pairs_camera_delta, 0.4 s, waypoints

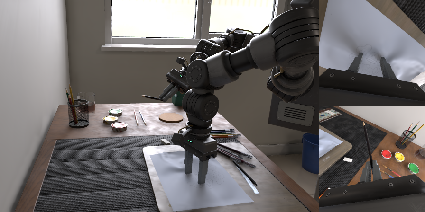R 18 -33 1194, -69 67 -27, -70 -53 48, 7. L 100 193 863, -4 95 31, -53 -28 80, 50. Camera 469, 4 -95 -31

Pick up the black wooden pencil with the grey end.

R: position x=+0 y=+1 z=-1 rotation rx=+0.0 ry=+0.0 rz=-0.1 grip=-7 | L: position x=+0 y=-42 z=-11 rotation rx=+1.5 ry=-0.2 rz=+0.9
